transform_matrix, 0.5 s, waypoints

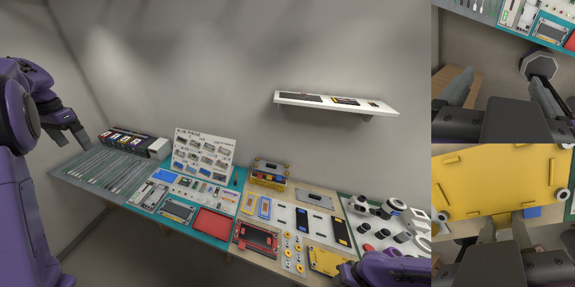R 338 -416 28, 0 0 -100, -15 -99 0, 29. L 416 568 468, 0 0 -100, 0 -100 0, 94. Base. Camera 136 18 765, 78 17 -60, 21 -98 0
right matrix: 0.989 -0.148 0.000 0.338 -0.148 -0.989 0.001 -0.416 -0.001 -0.001 -1.000 0.028; gripper: 0.029
left matrix: 1.000 0.000 0.000 0.416 0.000 -1.000 0.001 0.568 0.000 -0.001 -1.000 0.468; gripper: 0.094
base: 0.000 0.000 0.000

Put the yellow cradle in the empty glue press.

right matrix: 0.990 -0.140 0.004 0.345 -0.140 -0.990 0.000 -0.365 0.004 -0.001 -1.000 0.111; gripper: 0.020
left matrix: 1.000 0.000 0.000 0.416 0.000 -1.000 0.000 0.569 0.000 0.000 -1.000 0.468
